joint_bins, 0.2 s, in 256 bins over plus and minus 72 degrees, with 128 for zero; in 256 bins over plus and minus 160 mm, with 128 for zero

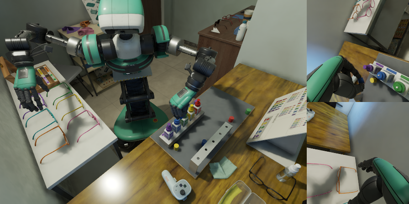R joints 56 119 -20 119 110 -63 18, 444 -398 277, 0 0 -100, 100 0 0, 96, tips 15 -12 123, 21 106 124, 4 106 125, -13 107 122, -28 104 102. L joints 99 43 -61 83 98 -83 -52, 617 161 193, 22 10 -97, -8 99 8, 4, tips 15 -33 124, 16 -60 126, 7 -44 67, -10 -41 60, -22 -41 54. Torso joints 133. Base. Camera 1017 -14 706, -70 11 -70, 21 98 -5

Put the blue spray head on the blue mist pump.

128 128 128 128 128 128 128 255 128 128 128 128 128 128 128 128 128 128 128 128 128 128 128 123 139 133 147 126 139 110 0 128 128 128 128 128 128 128 128 128 128 128 128 128 128 128 128 128 128 128
